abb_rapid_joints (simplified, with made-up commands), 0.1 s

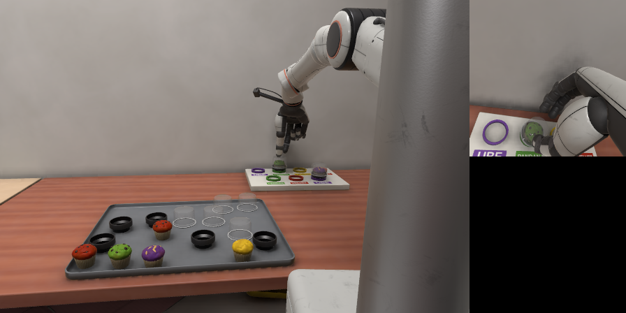R joints -7 60 44 -27 42 25, 946 108 907, 9 11 -99, 96 -28 5, 43, tips 21 34 177, 34 99 178, 9 98 178, -14 57 94, -30 56 84. Torso joints 491. Base. Camera -215 249 1143, 97 2 -22, 3 -100 0
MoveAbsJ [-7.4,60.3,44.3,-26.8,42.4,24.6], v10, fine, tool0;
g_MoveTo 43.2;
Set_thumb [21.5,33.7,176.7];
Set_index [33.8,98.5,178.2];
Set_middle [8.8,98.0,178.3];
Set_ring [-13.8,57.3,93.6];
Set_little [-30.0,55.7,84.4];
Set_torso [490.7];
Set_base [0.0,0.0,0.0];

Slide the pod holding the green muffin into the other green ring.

MoveAbsJ [-7.6,60.0,45.2,-27.5,41.2,25.9], v40, fine, tool0;
g_MoveTo 23.3;
Set_thumb [21.4,44.8,176.7];
Set_index [33.8,85.5,178.2];
Set_middle [8.8,85.0,178.2];
Set_little [-30.5,55.6,84.6];
Set_base [0.0,0.1,0.0];
